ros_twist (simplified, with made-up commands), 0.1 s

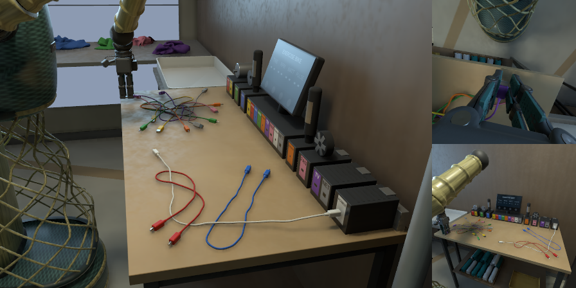R 423 114 36, 0 0 -100, 3 100 0, 19. Base. Camera 565 -1401 523, 13 89 -43, 99 -13 2

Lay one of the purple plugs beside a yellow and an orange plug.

twist: {linear: {x: 0.045, y: -0.075, z: 0.204}, angular: {x: 0.01, y: 0.00, z: -0.52}}
gripper: {position: 0.000}
cmd_vel: {linear: {x: 0.000, y: 0.000}, angular: {z: 0.00}}
